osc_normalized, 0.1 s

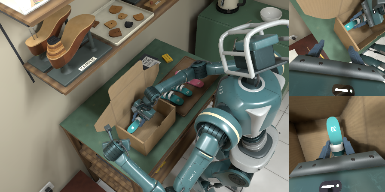R 464 248 70, 23 39 -89, 97 1 26, 39. L 400 440 189, 43 -44 -79, -71 -71 1, 78. Base. Camera -142 783 1250, 45 -45 -77, -78 -62 -9

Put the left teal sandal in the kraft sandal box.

[-0.001, -0.002, -0.053, 0.000, 0.000, 0.000, 0.35, 0.000, 0.000, 0.000, 0.000, 0.000, 0.000, -0.42, 0.000, 0.000, 0.000]
